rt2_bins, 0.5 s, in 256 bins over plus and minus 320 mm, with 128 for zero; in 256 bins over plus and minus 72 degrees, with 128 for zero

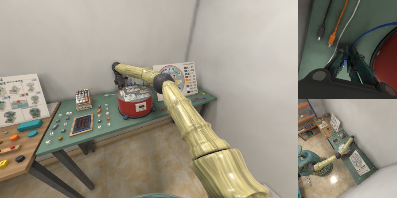R 974 -43 22, -16 -5 -99, -96 -25 16, 10. Base. Head -18 34. Camera 135 -28 494, 79 -26 -56, -31 -95 0

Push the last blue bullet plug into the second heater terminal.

0 129 129 159 116 122 147 237 128 128 128 128 128
